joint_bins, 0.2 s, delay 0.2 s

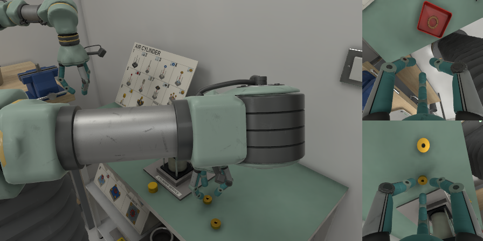R joints 91 42 -115 101 -116 78 101, 486 -241 50, 0 0 -100, -45 89 0, 35, tips 0 -25 147, 22 13 147, -22 13 147. L joints 100 56 -93 122 -118 111 -60, 411 259 219, -1 0 -100, 0 -100 0, 34, tips 0 25 146, 21 -13 147, -22 -13 147. Torso joints 385. Base. Camera 81 -571 566, 60 63 -50, 71 -70 -3

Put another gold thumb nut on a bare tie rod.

123 127 128 125 126 124 129 63 128 128 128 128 128 128 128 128 128 128 128 128 128 128 128 128 61 128 128 128 128 128 128 128 128 128 128 128 128 128
